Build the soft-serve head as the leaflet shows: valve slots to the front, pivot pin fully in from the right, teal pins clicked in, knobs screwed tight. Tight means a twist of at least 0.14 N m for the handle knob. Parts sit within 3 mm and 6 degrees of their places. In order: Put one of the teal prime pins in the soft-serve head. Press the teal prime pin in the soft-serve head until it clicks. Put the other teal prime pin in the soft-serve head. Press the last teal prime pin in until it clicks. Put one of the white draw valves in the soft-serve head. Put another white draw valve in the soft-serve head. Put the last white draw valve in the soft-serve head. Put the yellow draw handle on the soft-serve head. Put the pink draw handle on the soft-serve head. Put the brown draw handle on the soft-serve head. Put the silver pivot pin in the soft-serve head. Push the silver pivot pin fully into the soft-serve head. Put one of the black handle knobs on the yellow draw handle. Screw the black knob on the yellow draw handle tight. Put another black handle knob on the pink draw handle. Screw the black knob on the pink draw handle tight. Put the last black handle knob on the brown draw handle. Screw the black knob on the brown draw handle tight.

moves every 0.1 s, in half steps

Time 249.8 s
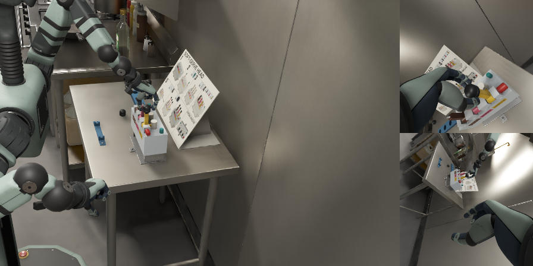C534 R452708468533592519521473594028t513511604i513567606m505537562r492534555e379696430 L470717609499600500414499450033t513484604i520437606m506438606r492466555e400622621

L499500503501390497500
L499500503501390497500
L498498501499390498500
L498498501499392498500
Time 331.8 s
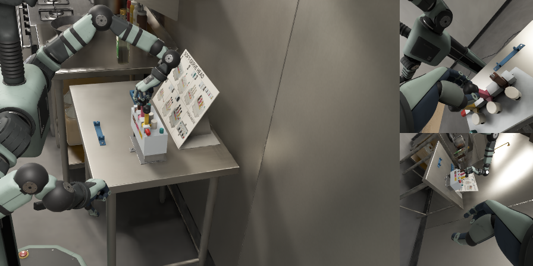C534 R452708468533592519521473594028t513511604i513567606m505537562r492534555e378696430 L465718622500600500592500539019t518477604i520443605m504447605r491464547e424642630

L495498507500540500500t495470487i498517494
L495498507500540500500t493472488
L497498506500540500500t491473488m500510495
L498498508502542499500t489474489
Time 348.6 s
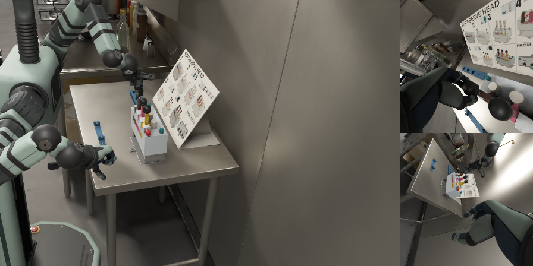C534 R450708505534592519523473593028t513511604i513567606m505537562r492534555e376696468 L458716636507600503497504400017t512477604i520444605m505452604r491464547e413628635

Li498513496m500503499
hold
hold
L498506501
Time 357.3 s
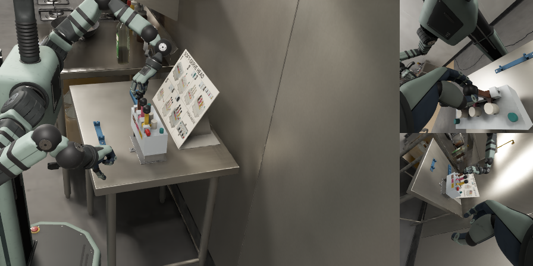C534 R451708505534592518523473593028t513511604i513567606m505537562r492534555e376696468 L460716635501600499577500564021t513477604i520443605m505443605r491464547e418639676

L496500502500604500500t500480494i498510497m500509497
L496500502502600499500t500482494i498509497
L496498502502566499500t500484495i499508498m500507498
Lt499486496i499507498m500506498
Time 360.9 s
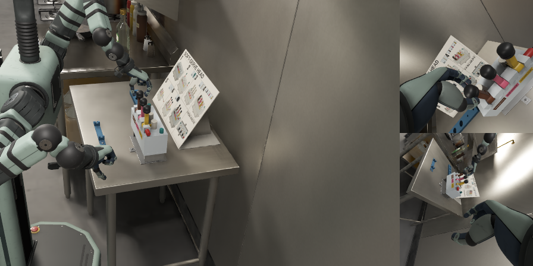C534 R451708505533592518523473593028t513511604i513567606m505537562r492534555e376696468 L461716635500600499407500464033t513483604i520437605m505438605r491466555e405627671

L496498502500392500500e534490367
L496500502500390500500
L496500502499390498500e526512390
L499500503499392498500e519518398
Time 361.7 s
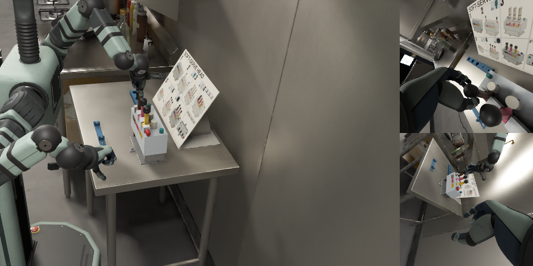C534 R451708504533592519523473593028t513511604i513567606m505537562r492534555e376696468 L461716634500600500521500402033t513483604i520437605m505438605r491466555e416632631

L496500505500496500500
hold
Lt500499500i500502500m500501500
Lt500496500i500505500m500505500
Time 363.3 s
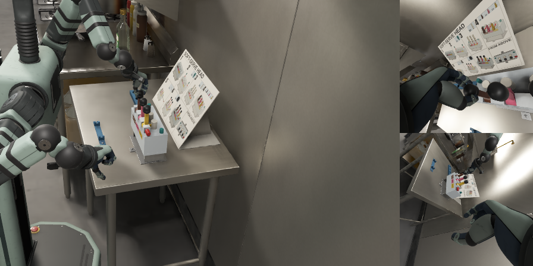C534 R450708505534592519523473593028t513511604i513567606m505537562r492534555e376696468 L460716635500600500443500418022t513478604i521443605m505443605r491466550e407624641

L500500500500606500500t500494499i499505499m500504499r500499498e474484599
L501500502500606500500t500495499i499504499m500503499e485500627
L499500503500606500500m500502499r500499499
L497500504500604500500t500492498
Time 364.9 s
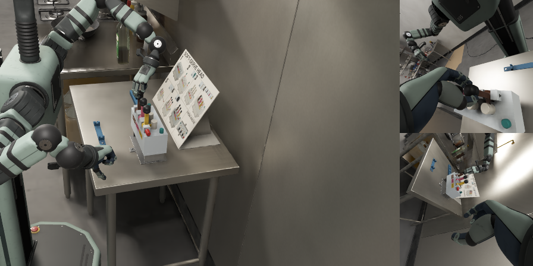C534 R451708505534592518523473593028t513511604i513567606m505537562r492534555e376696468 L461717635501600500545500590023t513479604i520443606m505443605r491464547e414640685

L496500502500606500500i499504499m500503499
L496498502500606500500
L496500502500606500500t499490498i499506499m500504499
L498500501500606500500t500486496i499508498m500506498
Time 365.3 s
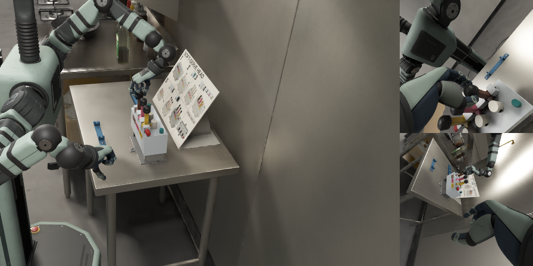C534 R451708505534592519523473593028t513511604i513567606m505537562r492534555e376696468 L460717635500600499597500522023t513479604i520443606m505444605r491464547e422636659

L498498501502604499500t500485496e502496358
L496498502502576499500t500486496
L496498505500536500500t500487497
L497500504t500488497i499507498
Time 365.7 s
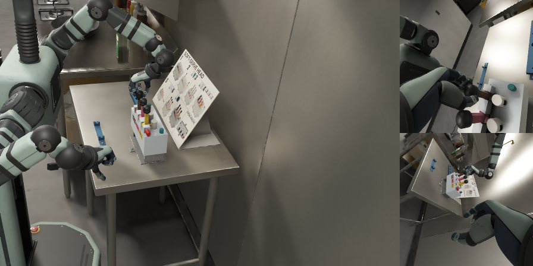C534 R450708504534592519523473593028t513511604i513567606m505537562r492534555e376696468 L460716635500600500598500478022t513478604i520443606m505444605r491464547e422635638

Lm500505498
Lt500489497
Li499506498
Lt499490498i499505499m500504499
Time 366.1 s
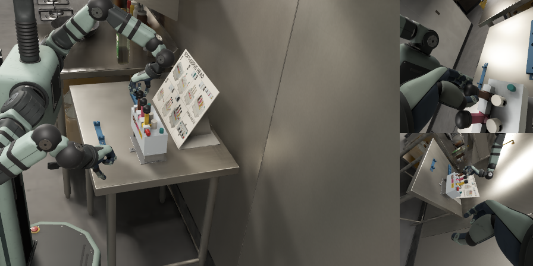C534 R450708505534592519523473593028t513511604i513567606m505537562r492534555e376696468 L460717635500600500598500479022t513479604i520443605m505444605r491464547e422635638

Lt500495499i500502499m500502499
Lt501500500i500500501m500499500
Lt500501500i500499500
L497498504500498500500m500499500
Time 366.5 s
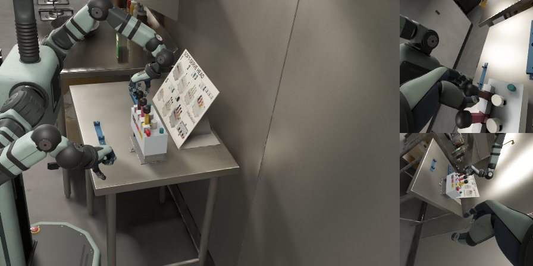C534 R450708505534592519523473593028t513511604i513567606m505537562r492534555e376696468 L460717635500600500598500479025t513480604i520442606m505442605r491464547e422635638

L496498502t500501500i500499500m500499500
L496498502500494500500t500502500i500498500m500498500
L496500502499464498500t500504500i500496500m500496500
L498500501499426498500t500503500r500500501
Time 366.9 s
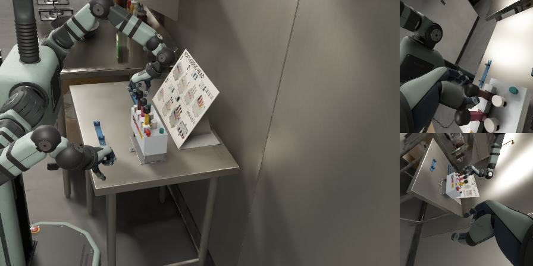C534 R450708504534592519523473593028t513511604i513567606m505537562r492534555e376696468 L460716634501600500600499498031t513483604i520439606m505440605r491464547e422635643

L497500504500402500500r500501504
L497498506498394501500t499500500
L497498504498394501500r500501504
L496498500500394500500r500501504
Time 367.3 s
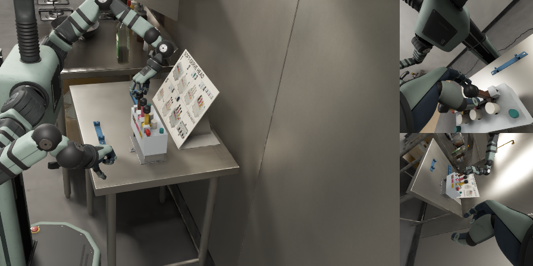C534 R451708505534592518523473594028t513511604i513567606m505537562r492534555e376696468 L461717635500600500573500568033t513484604i520437606m505438605r491465551e420636669

L496498497500394500500r500501504
L497498499499394498500
L497498504499394498500r500501502
L497498504500394500500
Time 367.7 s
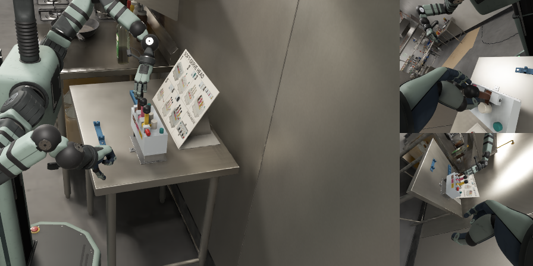C534 R450708505534592519523473593028t513511604i513567606m505537562r492534555e376696468 L460716635500600500503500600033t512483604i520437606m505438605r491466555e408636686

L499500503500394500500
L498500501499394498500
L498498501499394498500
L498498501500394500500
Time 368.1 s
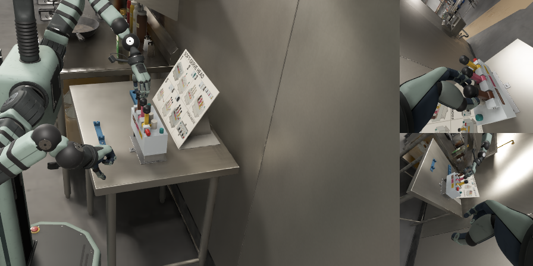C534 R450708505534592519523473593028t513511604i513567606m505537562r492534555e376696468 L460716635500600500432500573033t512483604i520437606m505438605r491466555e396633691

L498498501500394500500
L499500503500394500500e499452416
L501500502501394497500e523468417
L500500500501392497500e549486418
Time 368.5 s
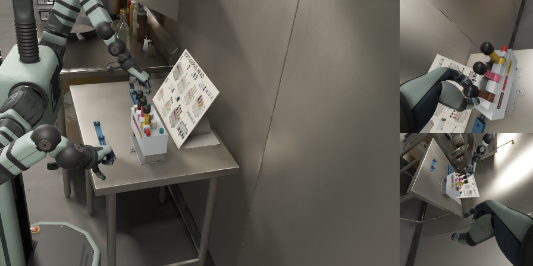C534 R450708505534592519523473593028t513511604i513567606m505537562r492534555e376696468 L460717635500600500400500504033t512483604i520437606m505438605r491466555e396624676

L500498500499392498500e555494406
L498498501497392499500
L498498501499392498500e537498380
L497498499500392500500
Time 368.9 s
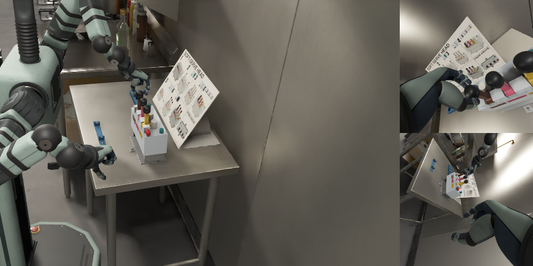C534 R451708505533592518523473593028t513511604i513567606m505537562r492534555e376696468 L461716635500600500420500439033t512483604i520437606m505438605r491466555e405623654

L496500500500394500500
L497500504500394500500
L499500503499394498500
L498502501499394498500e533538432
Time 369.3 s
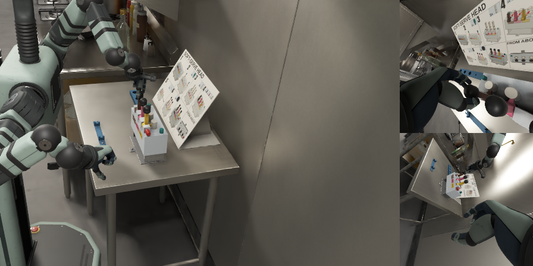C534 R451708505534592519523473593028t513511604i513567606m505537562r492534555e376696468 L461716635501600500497500400033t512483604i520437606m505438605r491466555e414629637

L496500502500426500500
L496498500500468500500e505512472
hold
hold
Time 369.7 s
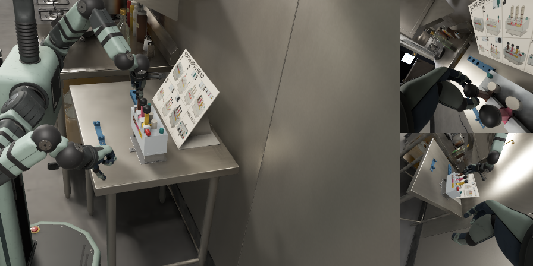C534 R450708505534592519523473593028t513511604i513567606m505537562r492534555e376696468 L460716635501600500521500402033t512483604i520437606m505438605r491466555e416632630

hold
hold
Lt500497500i500504500m500502500
L499502503t500495500i500506500m500505500
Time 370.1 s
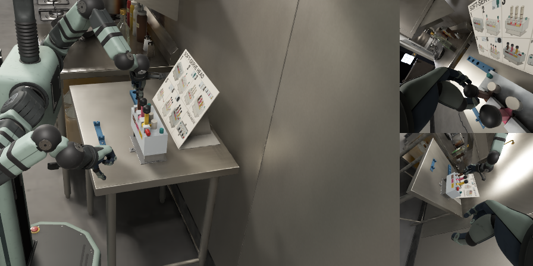C534 R451708505534592519523473593028t513511604i513567606m505537562r492534555e376696468 L460716635501600500521500402030t512482604i520439606m505439605r491466555e416632630

L497502504500502500500t500495500
Lt500496499i500503499m500502499
Lt501483495i499509497m500507497r500500498
Lt503472489i498514495m500512495
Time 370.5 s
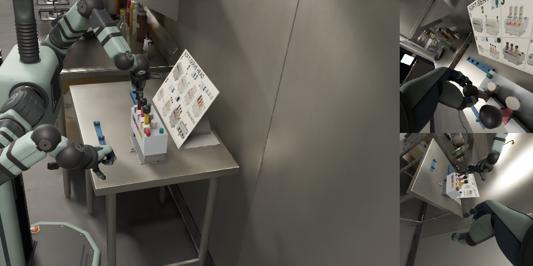C534 R450708505534592519523473593028t513511604i513567606m505537562r492534555e376696468 L460717635501600500520500402022t513478604i520443605m505442604r491466555e416632630

L498498501500504500500t504467485i498517494m500516493r500500497
L496498502500512500500t504468485i498518494
L497498504500548500500t504469486r500500498
L497498506500584500500t503472488i497516495m499515494r500500498
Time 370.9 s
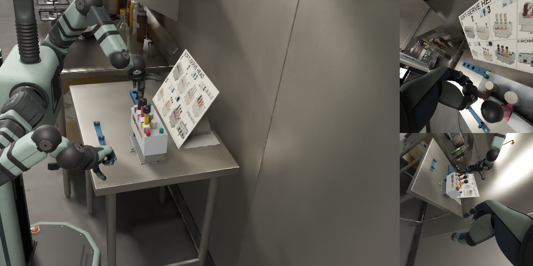C534 R451708504533592519523473593028t513511604i513567606m505537562r492534555e376696468 L461717635500600500495500400020t513476604i521444605m506442604r491466552e414630632

L496498505500602500500t502477491i497513496m499512496r500500498
L496498505500606500500t502482494i497510497m499509497r500500498
L497498504500606500500t501486496i499508498m500507498r500499498
L499500503500606500500t500489497i499507498m500505498r500499498e480486605
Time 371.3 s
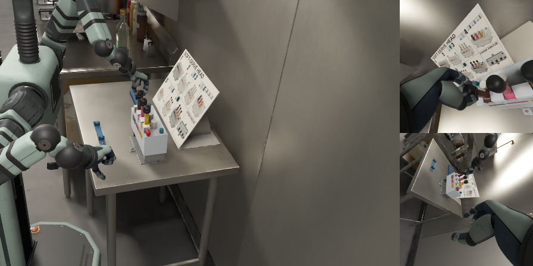C534 R450708505534592519523473593028t513511604i513567606m505537562r492534555e376696468 L460717635500600500427500432021t514477604i520443605m505443605r491466549e404622644

L499500503500606500500t499491498i499506499m500504499r500499498e490502631
L499500503500606500500t499493499i499504499m500503499r500499498
L499498503499604498500t499492498i499505499
L496498502499602498500t500487496i499507498m500505498r500499499
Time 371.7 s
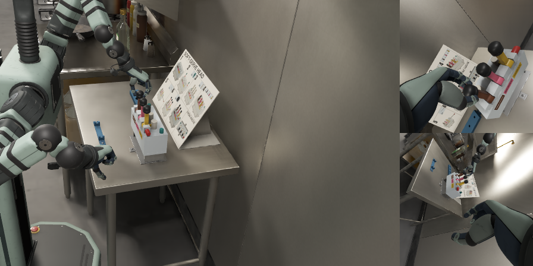C534 R450708505534592519523473593028t513511604i513567606m505537562r492534555e376696468 L460717635500600499400500502022t513478604i520443605m505443605r491465547e400625673

L496500502502602499500t500485496m500506498
L498500501502602499500t500485496i499509498m500507498e490576610
L500498500500604500500t500481494i499511497m500509497
L500498500500606500500
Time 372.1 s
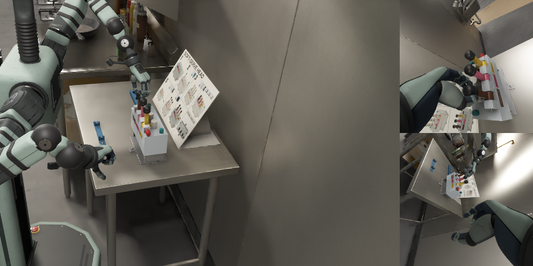C534 R450708505534592519523473593028t513511604i513567606m505537562r492534555e376696468 L460717635500600500428500570021t513478604i520444605m505443605r491464547e397639697

L498498501499606498500t500482494i499510497
L498498501499608498500t500484495i498509497m500508497
L498498501500608500500t500485496i498508498m500507498
L497498499500606500500t500486496i498507498
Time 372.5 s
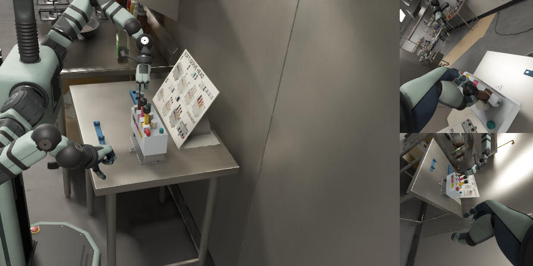C534 R450708505534592518523473593028t513511604i513567606m505537562r492534555e376696468 L460717635500600500499500600021t513478604i520444605m505443605r491464547e404643696

L497498499500606500500t500487497i499507498m500506498
L496498500500606500500t500488497i499506498m500505498
L496500500500606500500t500489498
L496500500500606500500t500490498i499505499m501504499
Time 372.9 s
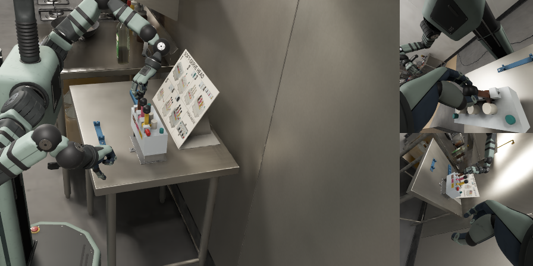C534 R451708505534592518523473593028t513511604i513567606m505537562r492534555e376696468 L461717635501600500562500578022t513478604i520444605m505443605r491464547e417639679

L496498500500606500500t500489498
L496498500500606500500t500489497
L496498502500606500500
L497498504500602500500t499492498i500505499m500504499e502498362
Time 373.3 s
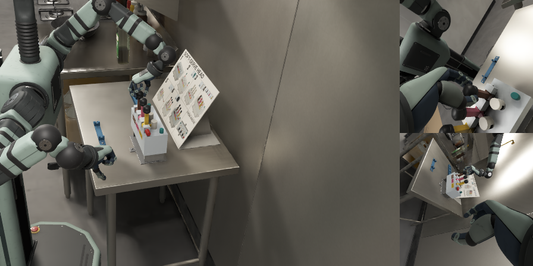C534 R451708505534592519523473593028t513511604i513567606m505537562r492534555e376696468 L461717635501600499600499502022t513478604i520443606m505442605r491464547e422635651

L497498504500570500500t499493499m500503499
L496498502500530500500i500504499
L497500504500506500500t499494499r500500501
Lt499495499i499503499m500502499
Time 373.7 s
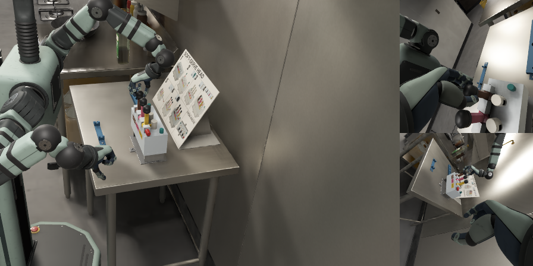C534 R450708505534592519523473593028t513511604i513567606m505537562r492534555e376696468 L460717635501600500598499479023t513479605i521444606m505442605r491464547e422635638

Lt499496499i499502499r500501502
Lt499497499m500501500r500501502
Li500501500r500501502
L496498502t500499500r500499500
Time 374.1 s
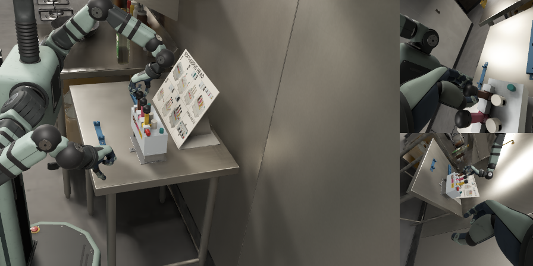C534 R450708505534592519523473593028t513511604i513567606m505537562r492534555e376696468 L461717635500600500598500480024t512479605i520443605m505442606r491465550e422635638

L496496502t500500501i501500500m500500499r500499499
Lt500501500i500499500
Lm500499500r500500499
L496498502500498500500t500501499i499498500m500498500
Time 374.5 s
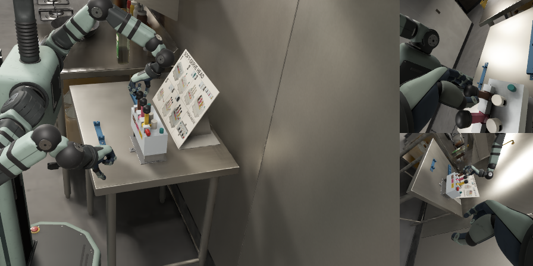C534 R450708505534592519523473593028t513511604i513567606m505537562r492534555e376696468 L460716635500600500598500480026t512481605i520442606m505441605r491464548e422635639

L496498502500492500500t500502500i500497500m500497500
L498500501500460500500t500504500i500496500m500495500
L499500503499422498500i500496500m500497500r500501502
L498500505497400499500t500502500i500498500m500499500r500501504
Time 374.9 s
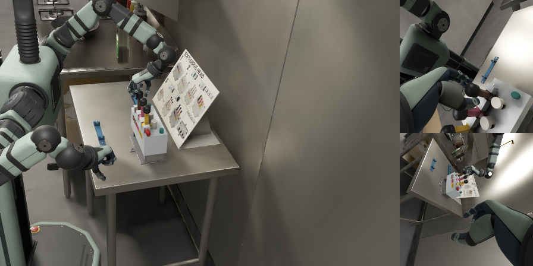C534 R451708504534592519523473593028t513511604i513567606m505537562r492534555e376696468 L461716634501600500598499519034t512484605i520438606m505437605r491465549e423635650

L497500506498394501500r500502505
L495498503500394500500r500501505
L496498500500396500500e460500593
L496498497500396500500
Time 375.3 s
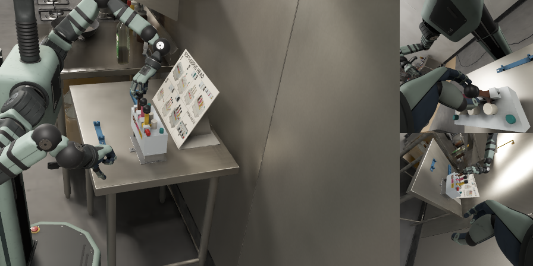C534 R450708505534592519523473593028t513511604i513567606m505537562r492534555e376696468 L460717635500600500557500582034t512484605i520438606m505437605r491466554e417636674

L497498499500394500500r500500501e442502582
L497498504499394498500
L498498505499394498500
L497500504499394498500
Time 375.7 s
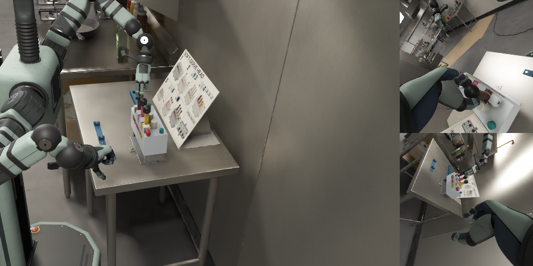C534 R450708505534592519523473593028t513511604i513567606m505537562r492534555e376696468 L460716635500600500482500598034t512484605i520438606m505437605r491466555e404636689

L498500501500394500500
L500498500500394500500
L500498500499394498500
L498498501499394498500
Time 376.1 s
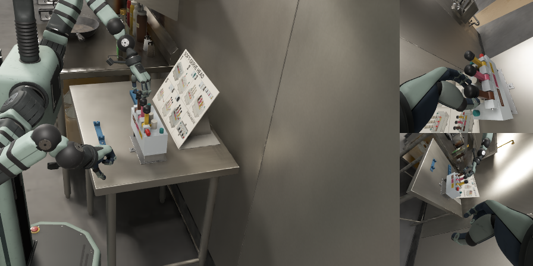C534 R450708505534592519523473593028t513511604i513567606m505537562r492534555e376696468 L460717635500600500418500557034t512484605i520438606m505437605r491466555e394630688

L498500501499394498500e502454417
L498500501500394500500e526470419
L498500501500394500500e550488420
L501498502499394498500e555494406
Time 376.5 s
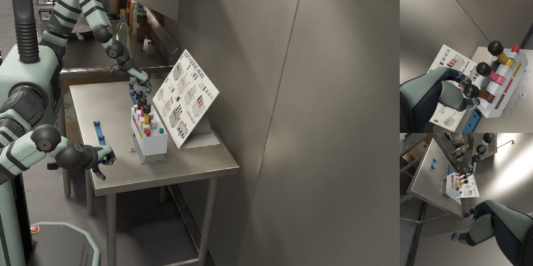C534 R450708505534592519523473593028t513511604i513567606m505537562r492534555e376696468 L460717635500600500401500483034t512484605i520438606m505437605r491466555e399623671

L501498502499392498500
L498498501499392498500
L496498500500392500500e535512394
L496500500500394500500
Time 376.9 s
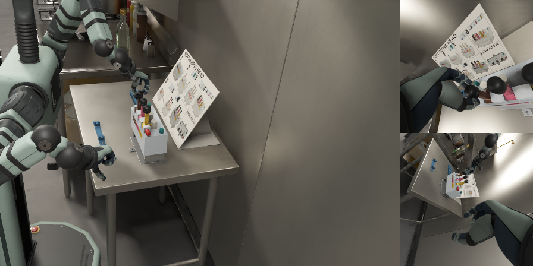C534 R450708504534592519523473593028t513511604i513567606m505537562r492534555e376696468 L460716635500600500443500418034t512484605i520438606m505437605r491466555e407623648

L499500503500394500500
L499500503499394498500
L496500502499398498500e531536433
L496500500500430500500
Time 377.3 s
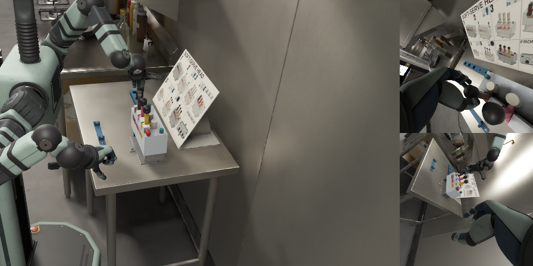C534 R451708505533592518523473593028t513511604i513567606m505537562r492534555e376696468 L461716635501600500514500401034t512484605i520438606m505437605r491466555e415630633

L496498500500472500500
hold
hold
hold
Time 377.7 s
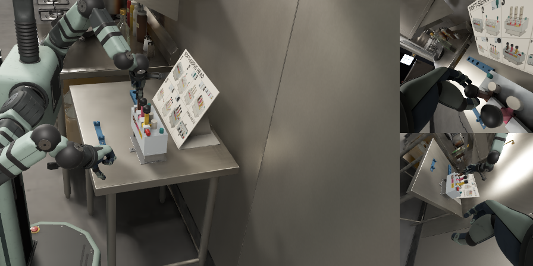C534 R450708505534592519523473593028t513511604i513567606m505537562r492534555e376696468 L460716635501600500520500402034t512484605i520438606m505437605r491466555e416632631

hold
L500502500t500496500i500504500m500503500
L498504501t500494500i500506500m500505500
hold
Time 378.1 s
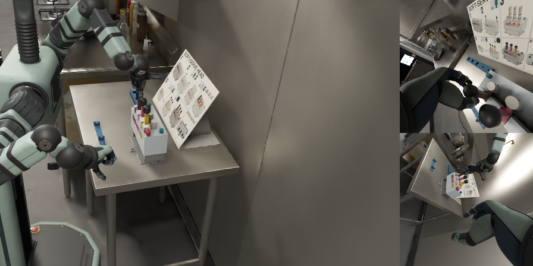C534 R451708505534592519523473593028t513511604i513567606m505537562r492534555e376696468 L460717635501600500519500402026t512481605i520442606m505441605r491466555e416632631

Lt500498500i499502500m500501500
Lt501489497i499506498m500504498r500500499
L497498504500502500500t502478493i498511497m500509497r500500498
L498498501500504500500t503473490i498514495m499512495
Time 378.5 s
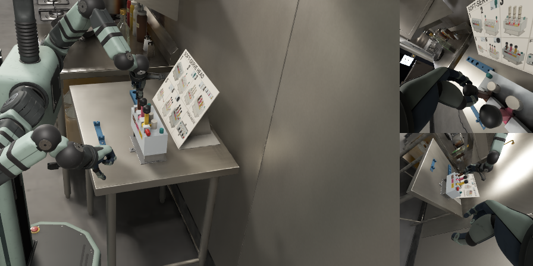C534 R450708505534592519523473593028t513511604i513567606m505537562r492534555e376696468 L460717635500600500518500402022t512477604i520443605m505442605r491466554e416632631

L498498501500512500500t503476491i498513496r500500498
L497500504500548500500r500500498
L496498505500584500500t502478492m500511496r500500498
L495496503500602500500t501480493m501510497r500500498
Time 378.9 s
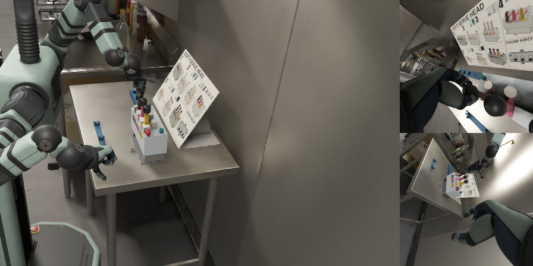C534 R451708505533592519523473593028t513511604i513567606m505537562r492534555e376696468 L461717635500600500485500401020t514477604i519444605m504443604r491466552e412628635

L496498502500604500500t500482494i499511497m501509498r500500498
L497498504500604500500t499484495i500510498m500507498r500500498
L498498501498606501500t499486496i500508498m500506498r500499498e474484603
L498498501498606501500t498489497i499507498m500505498r500499498
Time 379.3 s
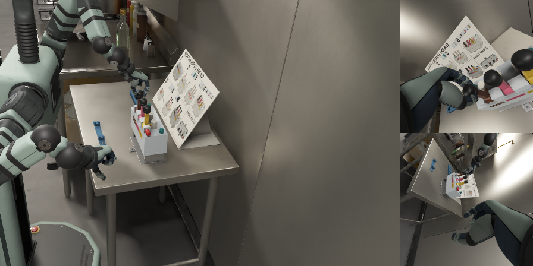C534 R450708505534592519523473593028t513511604i513567606m505537562r492534555e376696468 L460717634500600500415499448021t513477604i521444605m505443605r491466549e403622650

L499498503500606500500t498492498i499505499m500504499e484516641
L497498504499604498500t499493498i499504499m500503499r500499498
L497498504500602500500t499493498
L496500502500600500500r500499499
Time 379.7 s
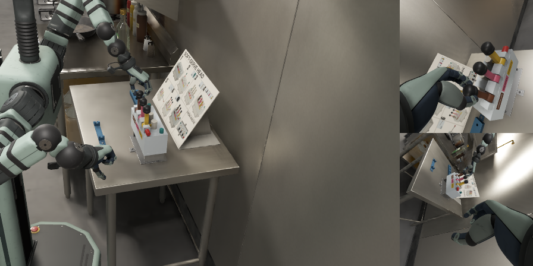C534 R450708505534592519523473593028t513511604i513567606m505537562r492534555e376696468 L460717635500600500402500521023t512478604i520444605m505442605r491465547e399628681

L498500501500602500500t499489498i499506499m500505499
L498498501500604500500t500485496i499508498m500507498
L498498501502606499500t500483496
L498498501501606497500t500486496i499507498m500506498
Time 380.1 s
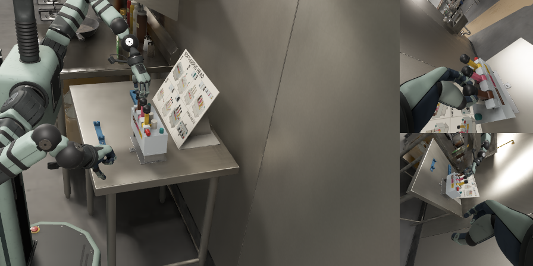C534 R450708505534592519523473593028t513511604i513567606m505537562r492534555e376696468 L460717635500600500443500582021t512478604i520444605m505443605r491464547e398641698

L498498501500606500500t500489497i499506498m500505498
L498498501500606500500t499492498i499505499m500504499
L498498501500606500500t499493498i499504499m500503499
L497498499500606500500
